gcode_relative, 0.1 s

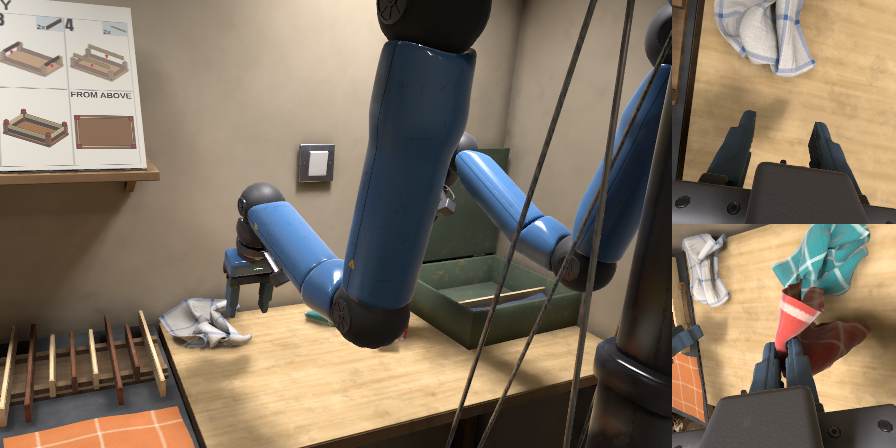R 519 -46 221, 30 44 -85, 11 -90 -42, 10. L 522 259 113, 31 0 -95, 0 -100 1, 52. Base. Camera -424 577 549, 85 -45 -26, -45 -89 5

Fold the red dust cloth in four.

T1 G91 G1 X0.0 Y0.0 Z0.0 A0.0 B0.0 C0.0 S5.2
